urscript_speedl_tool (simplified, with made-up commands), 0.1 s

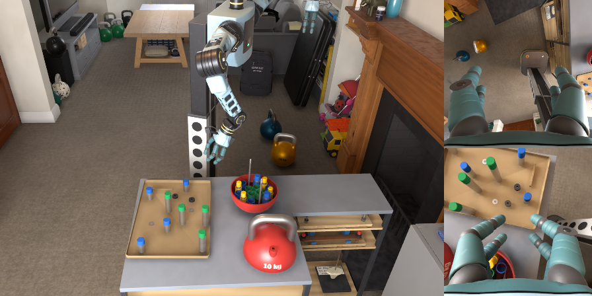R -31 952 1346, -47 88 -12, -23 1 97, 38, tips 19 -27 131, 19 27 131, -19 27 131, -19 -28 131. L 454 552 1934, 0 100 0, -30 0 -96, 112, tips 19 66 131, 19 -66 131, -19 -66 131, -19 66 131. Base. Camera 1158, 1 56 83, 100 -2 0

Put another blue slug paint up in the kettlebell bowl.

right: speedl(in_tool([0.158, 0.067, 0.167, 0.04, -0.03, -0.06]), a=5)
right: rq_move(169)
right: set_thumb([0.000, 0.000, 0.000])
right: set_index([0.000, 0.000, 0.000])
right: set_middle([0.000, 0.000, 0.000])
right: set_ring([0.000, 0.000, 0.000])
left: speedl(in_tool([-0.003, 0.001, -0.001, 0.00, 0.00, 0.00]), a=5)
left: rq_move(0)
left: set_thumb([0.000, 0.000, 0.000])
left: set_index([0.000, 0.000, 0.000])
left: set_middle([0.000, 0.000, 0.000])
left: set_ring([0.000, 0.000, 0.000])
set_base([0.000, 0.000, 0.00])
